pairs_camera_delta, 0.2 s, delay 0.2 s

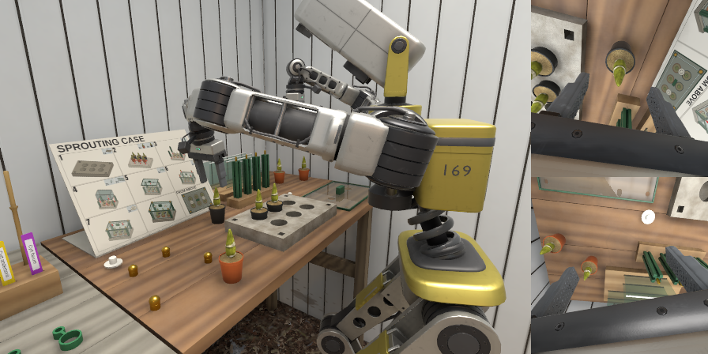R 114 -192 1128, 2 97 25, -32 24 -92, 110. L -155 10 873, 14 91 39, -79 -13 59, 74. Base. Camera 1156, -2 -97 -25

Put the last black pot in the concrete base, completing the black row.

R: position x=+0 y=+0 z=+0 | L: position x=+5 y=+51 z=+18 | base forward=+0 left=+0 turn_left=+0.0
